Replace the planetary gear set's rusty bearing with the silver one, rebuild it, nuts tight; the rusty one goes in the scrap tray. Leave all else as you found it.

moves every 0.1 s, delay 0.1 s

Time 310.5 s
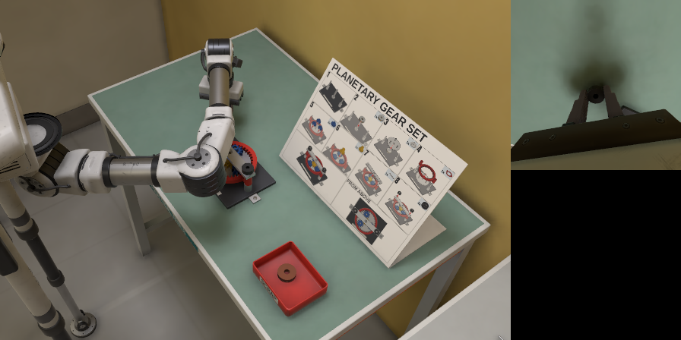C549 R482766523499600501597501477029e476717433

R498478481499448500500e496489484
R497481480499446500500e495487483
R497483480500445500500e494487481
R497484479500445500500e492483480
R497486479499445500500e492485481
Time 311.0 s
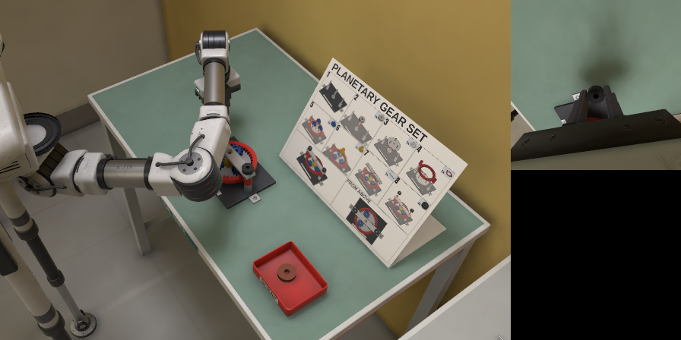C549 R481755514500600500580500560029e474711425

R497485480499445500500e491483482
R497485481500445500500e493491483
R497486480500446500500e491488482
R497488480499446500500e492493482
R498490480499445500500e491492483
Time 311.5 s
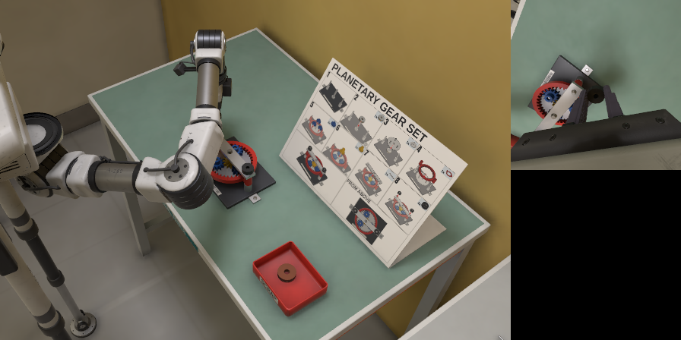C549 R479747503500600500495500600029e470704415

R498494481499447500500e492497483
R498498482500451500500e495506484
R498505487500464500500e499513489
R499511493500479500500e500512492
R500509497499491500500
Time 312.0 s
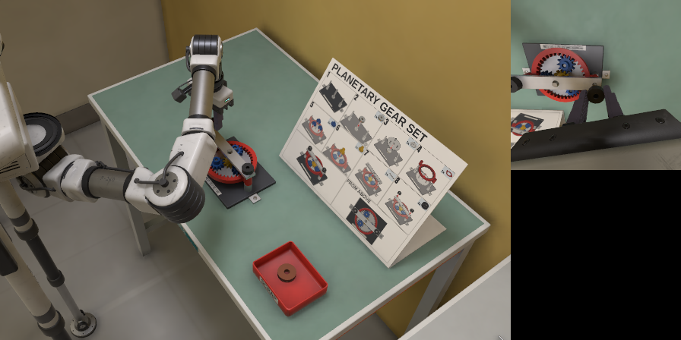C549 R478745494500600500419500559029e467706406

R500504499
hold
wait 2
R500500501
R500502501
R500504501
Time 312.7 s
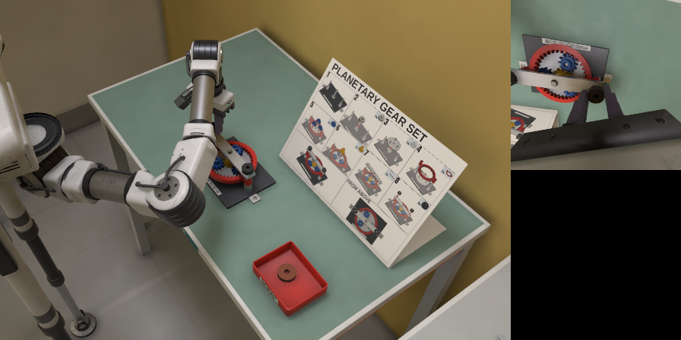C549 R478747493500600499417501555029e467707406

R500505500
R500504500
hold
R500501500
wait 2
R500501500501523500500
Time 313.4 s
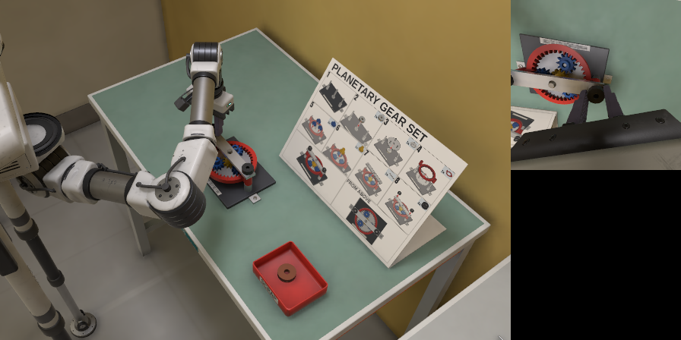C549 R478749494500600499417501555029e467707406

R500501500501546500500
R500501500500558500500
R500502500500559500500
R500502500501559500500
R500502500500559500500
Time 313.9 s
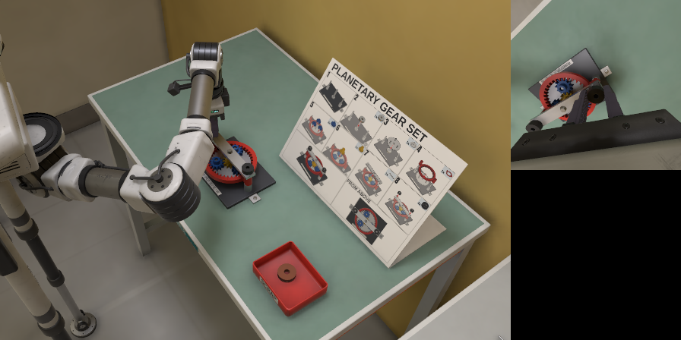C549 R478749494500600499484501599029e465701406

R500502500500559500500e495488498
R500502500501559500500e497495498
R500502499500559500500e500502498
R500502499500559500500e500502498
R500502499500559500500e498498498
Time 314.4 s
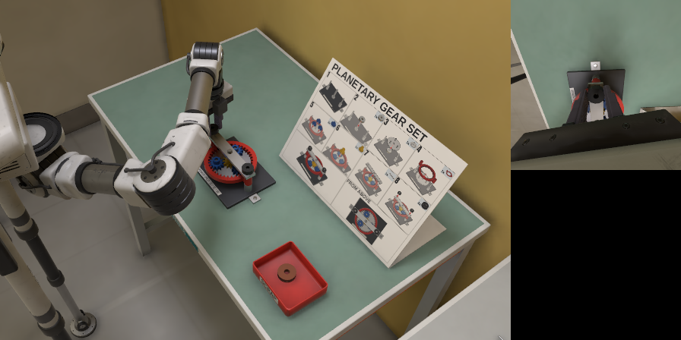C549 R478749494500600500578501563029e463695405

R500502499500559500500e499500498
R500502499500559500500e499501498
R500502499500558500500e501504498
R500502499500559500500e500501498
R500502499500559500500e501504498
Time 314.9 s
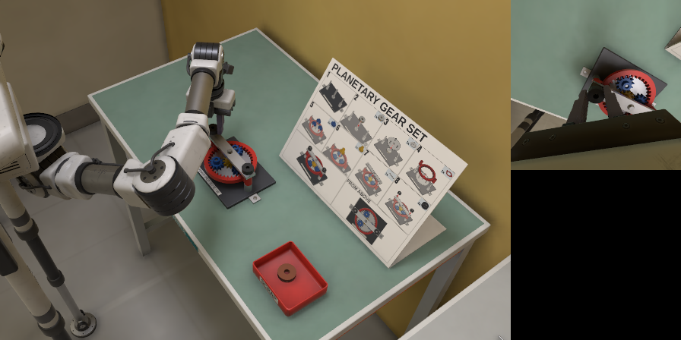C549 R478749494499600500589501455029e463696405

R500502499500559500500
R499502499500559500500e500502499
R499502499500559500500e499500499
R499502499500558500500e502506499
R499502499500558500500e499498500
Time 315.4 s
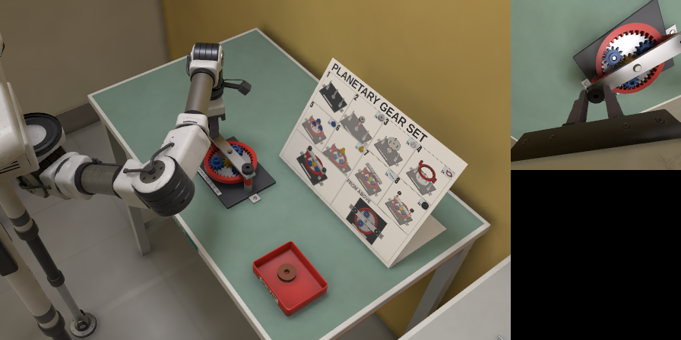C549 R478749494500600500506500400029e462695405

R499502500500559500500e502504500
R499502500500559500500e500500500
R499502500500557500510e499498500
R499502500500549500500
R499502500500537500500e497493500
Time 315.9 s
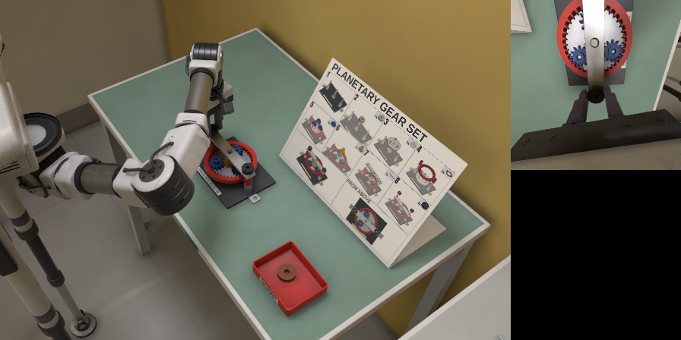C549 R478749494501600500424500435029e462695405

R500502500500519500500
R500502500500500500500
R500500500500475500500
R499499500500455500500
R500500500500445500500
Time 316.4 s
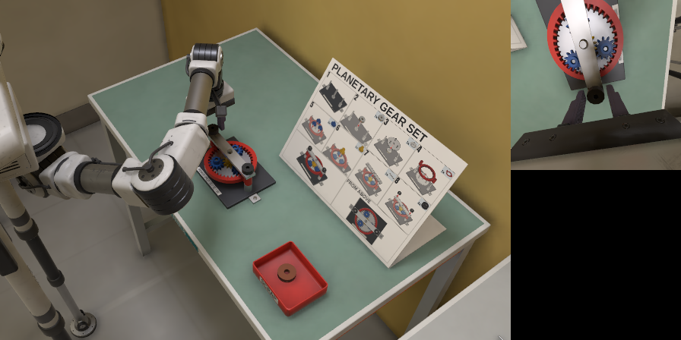C549 R478750493500600500423500436039e462694405

R500500500500444500500
R500500500500444500500
R500500500500444500500
R500500500500444500500
R500500501500444500500e502505500
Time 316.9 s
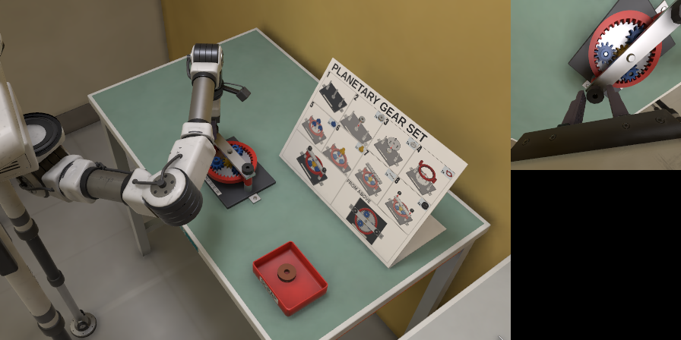C549 R478750493500600500512500401039e466704405

R500500500500444500500
R500500500500444500500e499498498
R500501500500444500500e499498499
R500500500500444500500
R500500500500444500500e500500500
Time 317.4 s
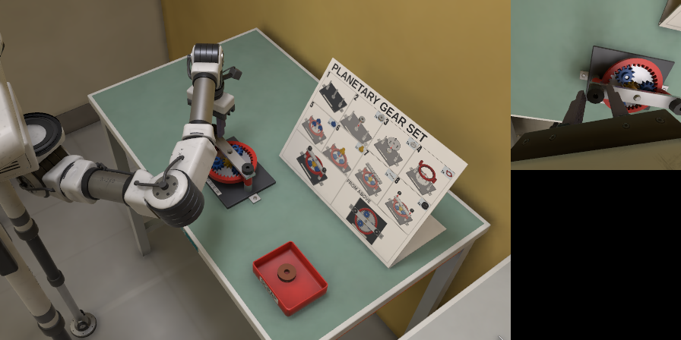C549 R478750493500600500590500456039e466705405

R500500500500444500500e500500500
R500500499500444500500e498495499
R500500500500444500500e499497499
R501500500500444500500
R500500500500444500500e500499500
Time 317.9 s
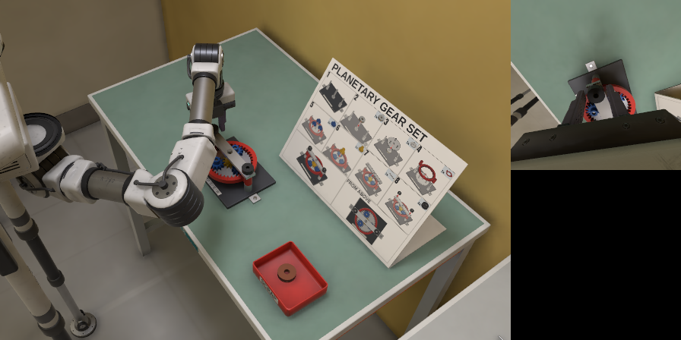C549 R478749493500600500586500551039e466705406

R500501500500444500500e499498499
R500500500500444500500e500501500
R500500501500443500500e500500500
R500500500500444500500
R500499499500444500500e499498499
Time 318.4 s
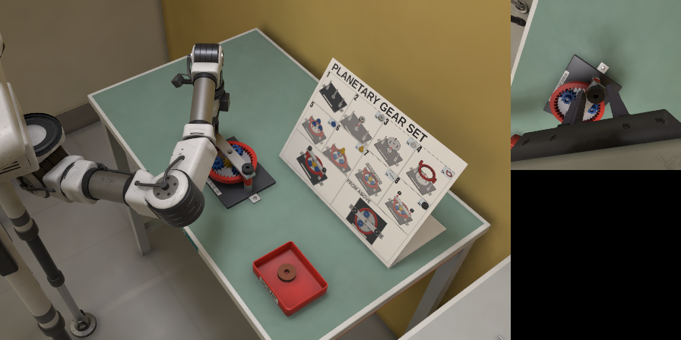C549 R478750494500600500503500600039e466706406

R500500500500444500500e499497500
R500500500500444500500
R500500500500446500461
R500501500500460500500
R500500500500476500500
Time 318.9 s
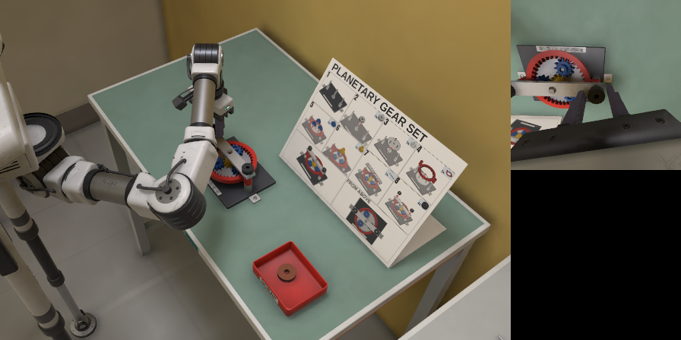C549 R478750494500600500417500555031e468710406

R500500500499490500500
hold
R500500500500500499500
hold
hold
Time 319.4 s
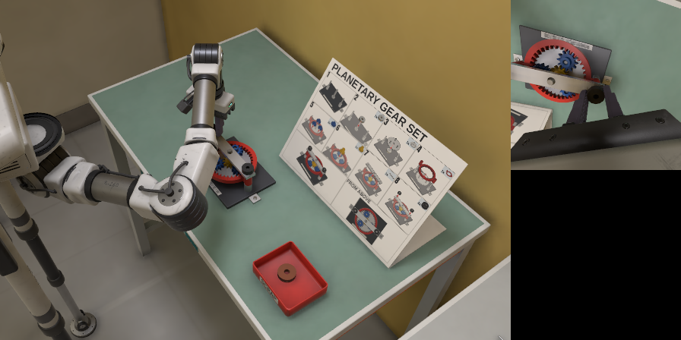C549 R478750494500600500412500548028e468710406

hold
R500500499500522500500
R500500499500545500500
R500500499499556500500
R500500500500557500500e493478498
R500500500500557500500
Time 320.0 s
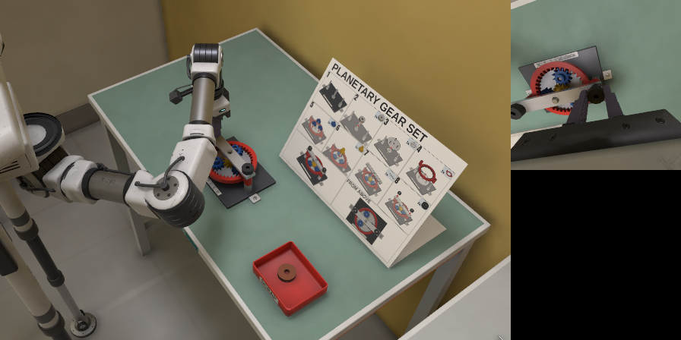C549 R478750494500600500454500589028e467706406

R500500500499557500500
R500500500500557500500
R500500499500557500500
R500500499500556501500e498496500
R500500499500556501500e500501500
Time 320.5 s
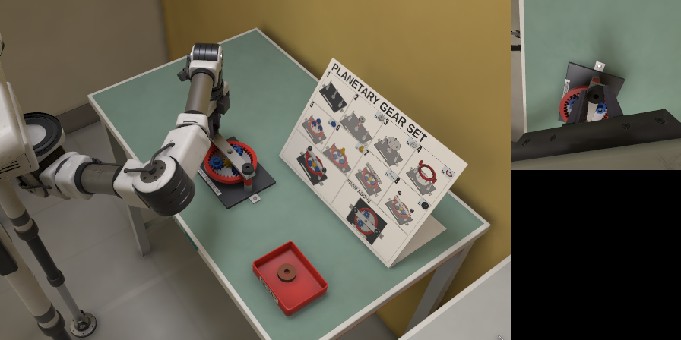C549 R478750494500600500551500586028e463695405

R500500500500557500500e502506500
R500500500500557500500
R500500500500557501500e501502500
R500500499500557500500e500500499
R500500500500556500500e501502499
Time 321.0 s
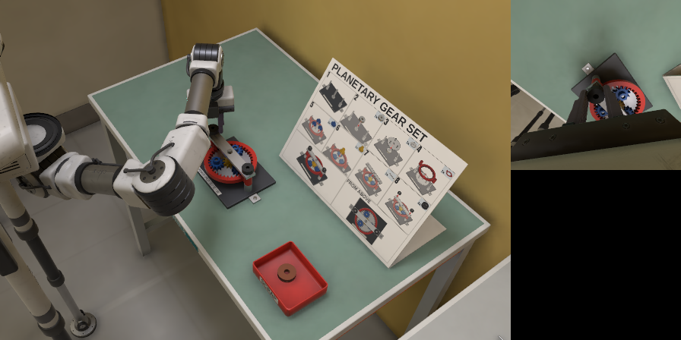C549 R478750494500600500600500503028e462695405

R500500500500556501500e500500500
R500500500500557500500e501503499
R500500500500557500500e500501499
R500500500500557501500e499498499
R500500500500557500500e500500499
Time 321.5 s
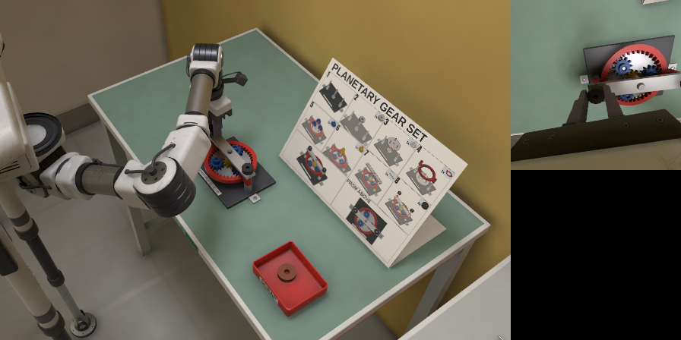C549 R478750494500600500548500412028e463696405

R500500500500557500500e500501499
R500500500501556500500e501504499
R500500500501556500500e498497499
R500500500500557500500e501502500
R500500500500557500500e499499499
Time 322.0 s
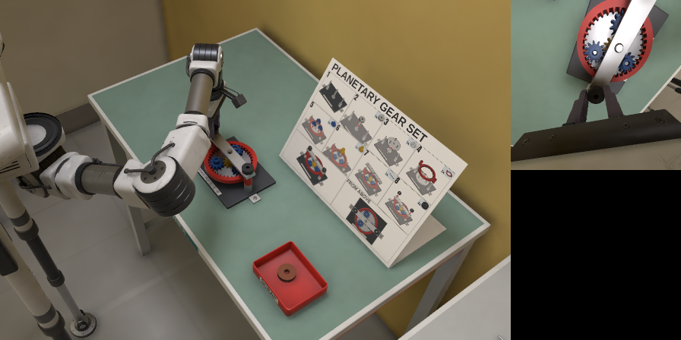C549 R478750494500600500451500413028e463696405

R500500500501554500510
R500501500500540500500
R500500500500524500500
R500500500501508500500
R500500500501495500500
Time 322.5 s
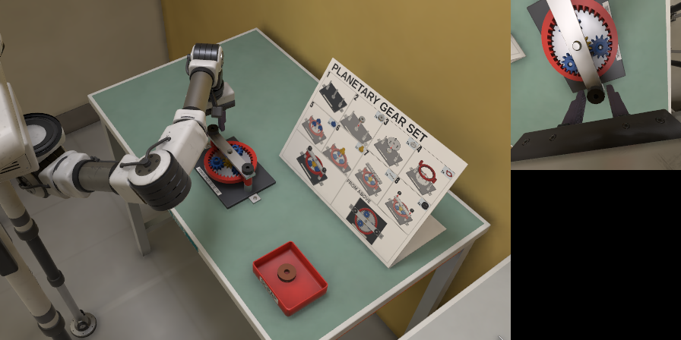C549 R478750494500600500411500455038e461692405

R500500500500474500500
R500500500500455500500
R500500500500445500500e510524499
R500500500500444499500
R500500500500444499500
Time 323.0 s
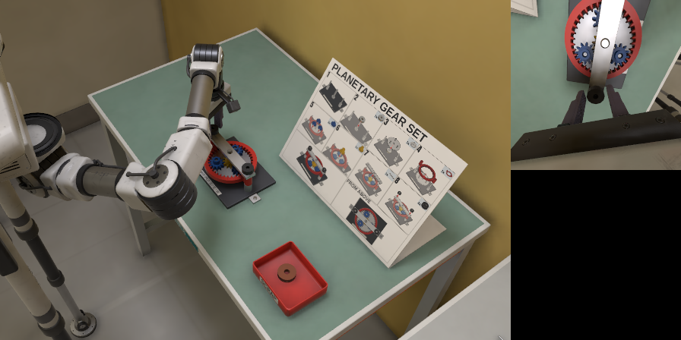C549 R478750494500600500454500411038e463698405

R500500500500444500500
R500500500500444500500
R500500500500444500500e502505502
R500500500500444500500e500500500
R500500500500444500500
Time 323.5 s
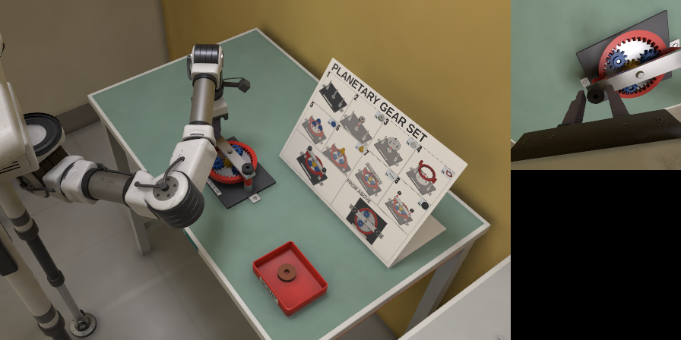C549 R478750494500600500550500413038e466706405

R500500500500444500500e500499500
R500500500500444500500
R500499499500444499500e498495499
R500500500500444500500e499498500
R500500500500444500500
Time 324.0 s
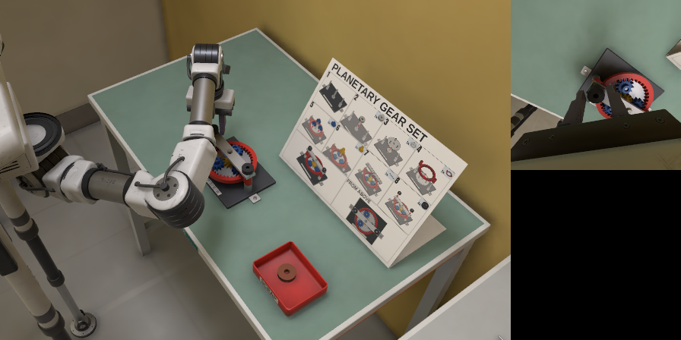C549 R478750493500600500600500495038e466706405

R500500501500444500500e500499500
R500500500500444500500e500498501
R500499499500444500500e498494499
R500500500500443500500e499497500
R500500500500444500500
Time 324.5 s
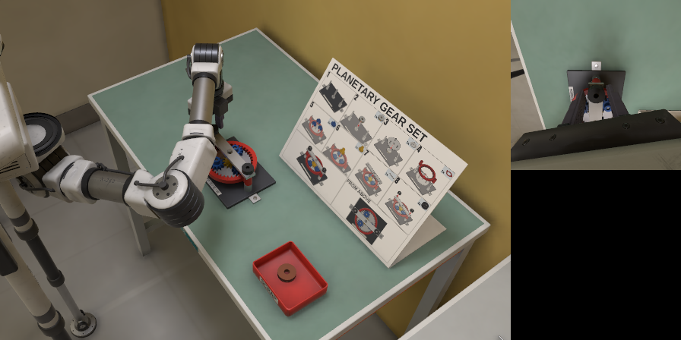C549 R478750493500600500550500587038e466705405

R500500500500444500500e500500500
R500501500500444500500e500500500
R500500500500444500500e500500499
R500500501500444500500e500499500
R500500500500444500500
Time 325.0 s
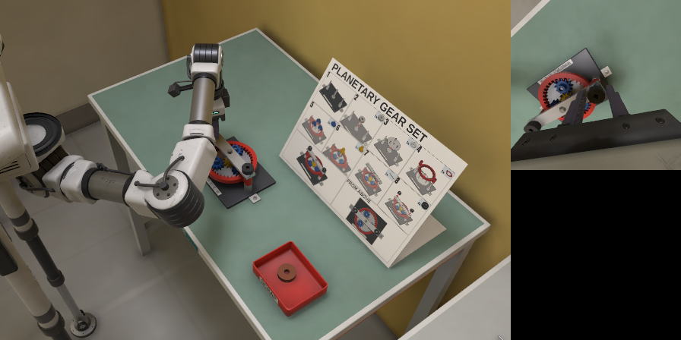C549 R478750494500600500464500593038e466706406

R500500499500446500462e503510501
R500500500500460500500
R501500500500476499500
R500500500500490499500
R500500500500497500500
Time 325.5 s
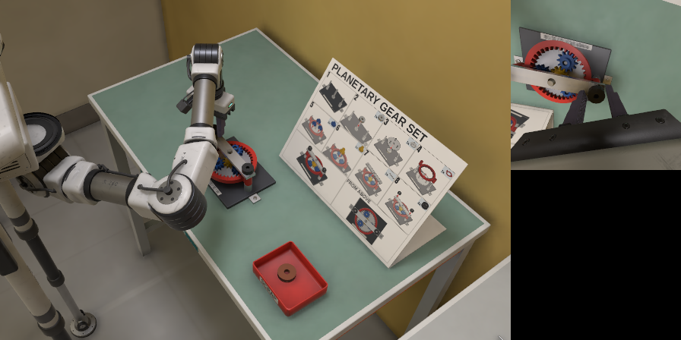C549 R478750494501600500412500547029e467709406

hold
hold
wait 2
R500500499500522500500
R500500499500545500500
R500500500500556500500
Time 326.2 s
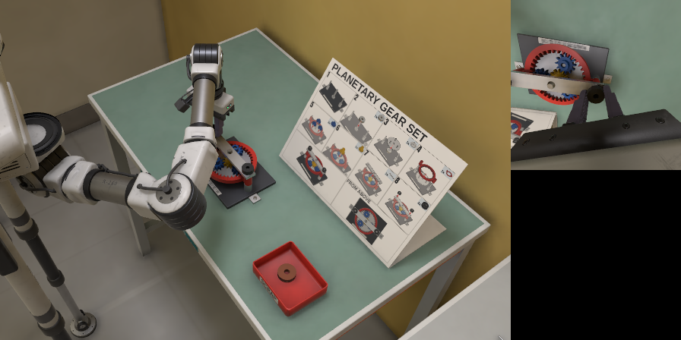C549 R478750494500600500423500563028e467708406

R500500500500557500500
R500500500500557501500
R500500500500557501500e491477498
R500500500500557500500
R500500500500557500500e495488499
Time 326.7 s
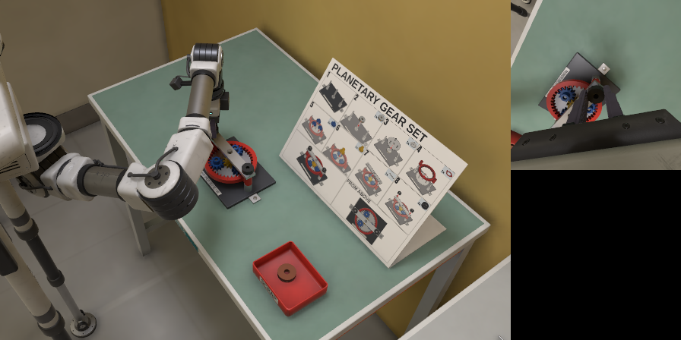C549 R478750494500600500512500599028e464699405

R500500499500557500500e499498499
R500500500500557500500e501503499
R500500500500557500500e500501499
R500500500500557500500e499498499
R500500500500557500500e500501499
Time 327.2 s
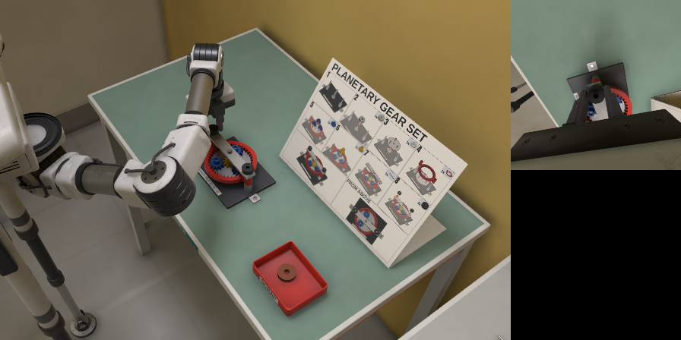C549 R478750494500600500591500542028e463696405

R500500500500556500500e500501499
R500500500500556500500e501504499
R500500500500557500500
R500500500500557500500e500501498
R500500500500557500500e500500499
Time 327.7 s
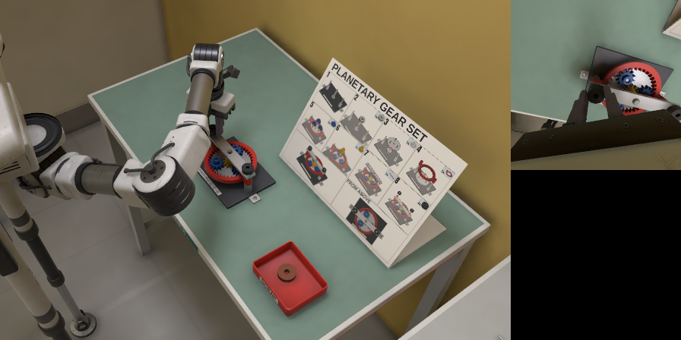C549 R478750494500600500584500446028e463695405

R500500500500557500500e501502499
R500500500500557500500e499499499
R500500500500557500500e501503499
R500500500500557500500e500501499
R500500500500557500500e499497499
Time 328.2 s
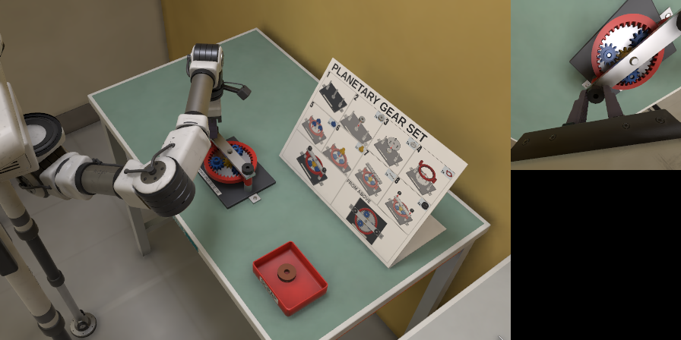C549 R478750494500600500489500401028e463696405

R500500500500557500500e500500499
R500500500500556500500
R500500500500554500510e500501500
R500500500500540500500e502506500
R500500500500524500500
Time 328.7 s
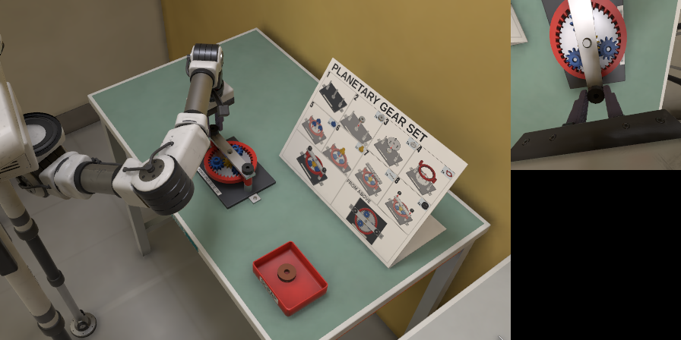C549 R478750494500600500417500445028e462695405

R500500500500508500500
R500500500500495500500
R500500500500474500500
R500500500500455500500
R500500500500445500500
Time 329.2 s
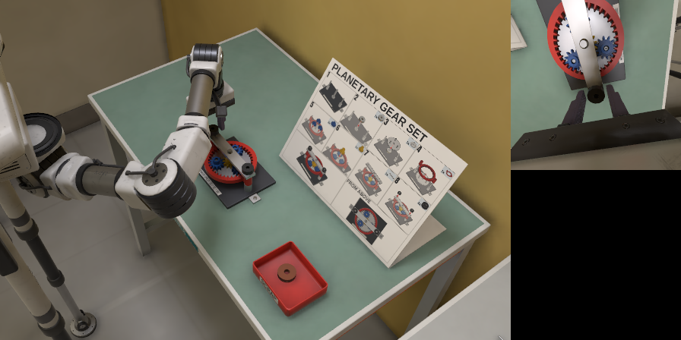C549 R478750494500600500423500436038e463697405

R500500500500444500500e508522501
R500500500500444500500
R500501500500444500500e503509501
R500500500500444499500e500500500
R500500500500444499500
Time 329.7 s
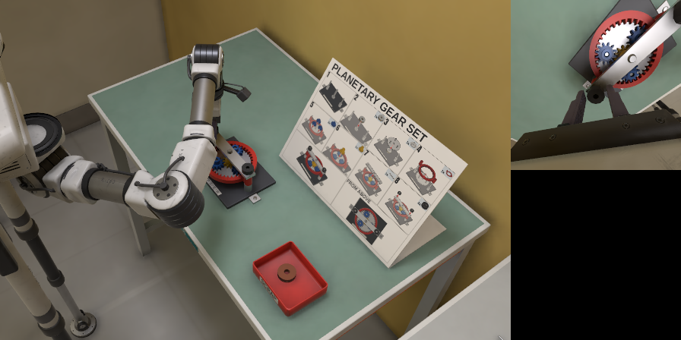C549 R478750494500600500512500401038e466706405

R500500500500444500500e500499500
R500501500500444500500e500500501
R500499499500444500500e500501500
R499500500500444500500e499498500
R500500500500444500500
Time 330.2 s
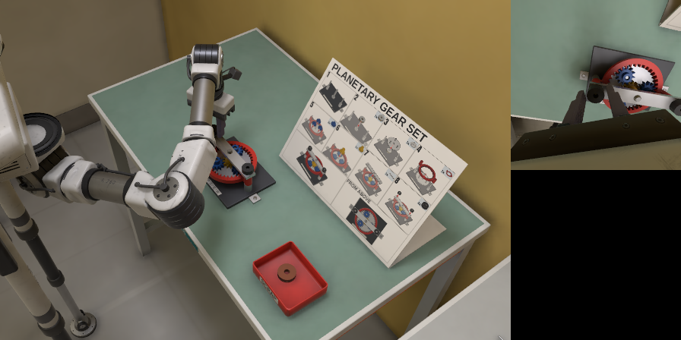C549 R478750494500600500594500465038e466706405

R500500500500444500500e500499500
R500500500500443500500e500499500
R500500500500444500500
R500500500500444500500e499497500
R500500500500444500500
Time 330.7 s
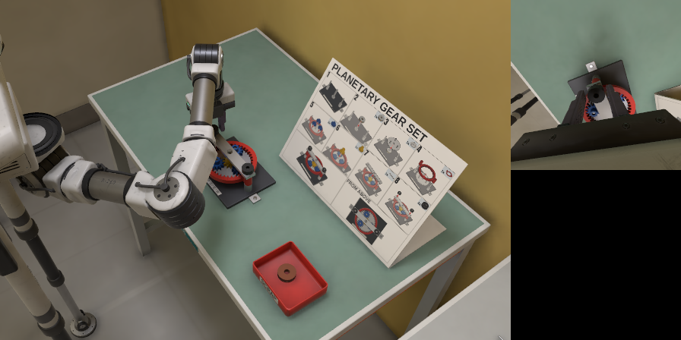C549 R478750494499600500585500552038e467707406

R500500499500444500500e498495499
R500501500500444500500e499497500
R501500500500444500500
R500499500500444500500e500499500
R500500500500444500500e500499501
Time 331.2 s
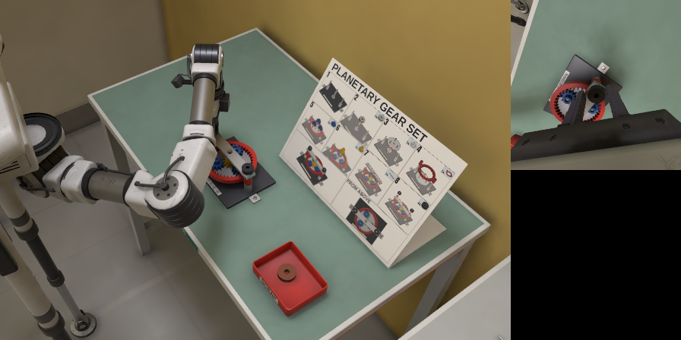C549 R478750494499600500493500600038e467706406

R500500500500444499500e500500500
R500500501500443500500e499497499
R500500500500446500462
R500500500500460500500
R500501500500476500500
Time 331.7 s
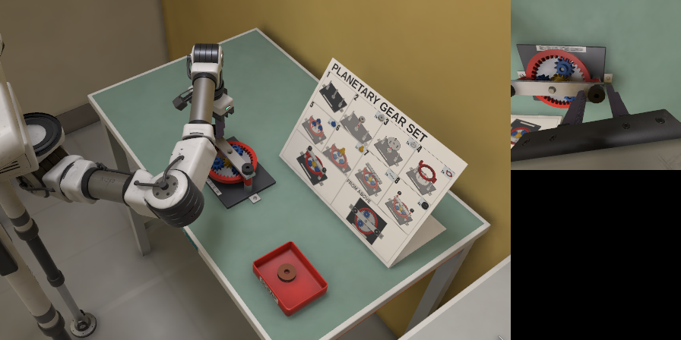C549 R478750494500600500419500559038e466705406

hold
R500500499500497500500
hold
hold
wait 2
R500500500499523500500
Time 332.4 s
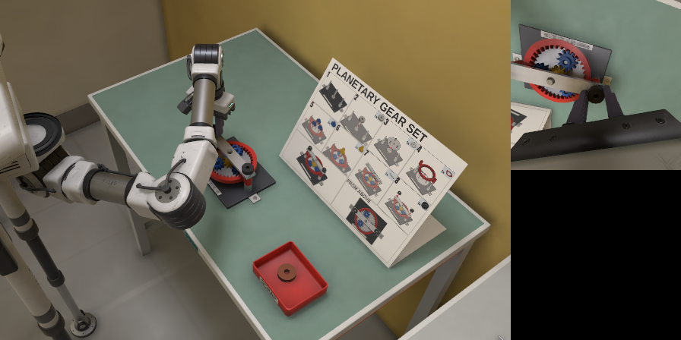C549 R478750494500600500412500547029e467708406

R500500500499545500500
R500500500500556500500
R500500499500557500500e492478498
R500500499499557500500
R500500500500557500500
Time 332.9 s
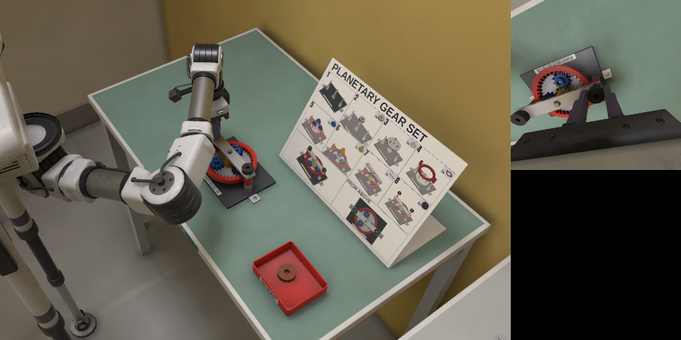C549 R478750494500600500463500593029e465701405

R500500500500557500500e495488500
R500500500500557500500e498496500
R500500499500556501500e501503500
R500500500500556501500e501502500
R500500500500557501500e499498500
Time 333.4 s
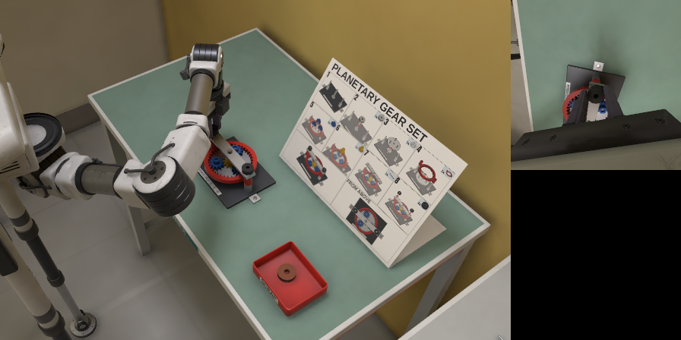C549 R478750494500600500559500581029e463696405

R500500500500557500500e500501500
R500500500500557501500
R500500499500557501500e501502500
R500501499500557501500e500500500
R500500500500557501500e502505499
